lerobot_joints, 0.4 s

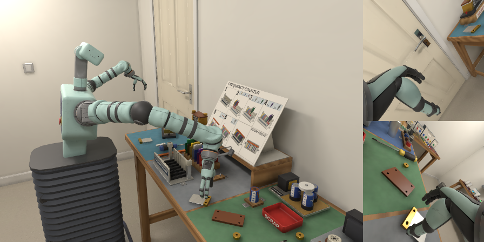R joints 94 84 -120 56 -117 101 -87, 417 -686 56, 0 0 -100, -72 -69 0, 66, tips 13 0 104, 18 79 105, 3 79 105. L joints 27 83 10 85 114 -94 21, 504 526 194, 0 0 -100, -99 16 0, 66, tips 13 0 105, 18 -79 105, 3 -79 105. Torso joints 210. Base. Camera -32 -1484 658, 38 87 -33, 91 -41 -2
{"right_j1.pos": 93.5, "right_j2.pos": 84.1, "right_j3.pos": -119.8, "right_j4.pos": 55.9, "right_j5.pos": -117.0, "right_j6.pos": 101.1, "right_j7.pos": -87.2, "right_grip.pos": 82, "right_thumb_x.pos": 12.9, "right_thumb_y.pos": 0.1, "right_thumb_z.pos": 104.5, "right_index_x.pos": 18.1, "right_index_y.pos": 78.6, "right_index_z.pos": 105.4, "right_middle_x.pos": 3.0, "right_middle_y.pos": 78.7, "right_middle_z.pos": 105.5, "left_j1.pos": 27.4, "left_j2.pos": 83.1, "left_j3.pos": 9.6, "left_j4.pos": 84.8, "left_j5.pos": 113.8, "left_j6.pos": -93.9, "left_j7.pos": 20.7, "left_grip.pos": 82, "left_thumb_x.pos": 12.6, "left_thumb_y.pos": -0.1, "left_thumb_z.pos": 104.7, "left_index_x.pos": 17.7, "left_index_y.pos": -78.8, "left_index_z.pos": 105.4, "left_middle_x.pos": 3.4, "left_middle_y.pos": -78.9, "left_middle_z.pos": 105.1, "t1.pos": 210.1, "forward.pos": 0.0, "left.pos": 0.0, "turn_left.pos": 0.0}

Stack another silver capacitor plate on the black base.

{"right_j1.pos": 91.4, "right_j2.pos": 83.2, "right_j3.pos": -119.1, "right_j4.pos": 54.9, "right_j5.pos": -115.8, "right_j6.pos": 99.6, "right_j7.pos": -86.4, "right_grip.pos": 82, "right_thumb_x.pos": 13.0, "right_thumb_y.pos": 0.3, "right_thumb_z.pos": 104.5, "right_index_x.pos": 18.0, "right_index_y.pos": 78.5, "right_index_z.pos": 105.4, "right_middle_x.pos": 3.0, "right_middle_y.pos": 78.5, "right_middle_z.pos": 105.5, "left_j1.pos": 27.4, "left_j2.pos": 83.1, "left_j3.pos": 9.5, "left_j4.pos": 84.9, "left_j5.pos": 113.8, "left_j6.pos": -93.9, "left_j7.pos": 20.8, "left_grip.pos": 82, "left_thumb_x.pos": 12.6, "left_thumb_y.pos": 0.2, "left_thumb_z.pos": 104.6, "left_index_x.pos": 17.7, "left_index_y.pos": -79.0, "left_index_z.pos": 105.4, "left_middle_x.pos": 3.3, "left_middle_y.pos": -79.1, "left_middle_z.pos": 105.1, "t1.pos": 210.0, "forward.pos": 0.2, "left.pos": 0.0, "turn_left.pos": 0.0}
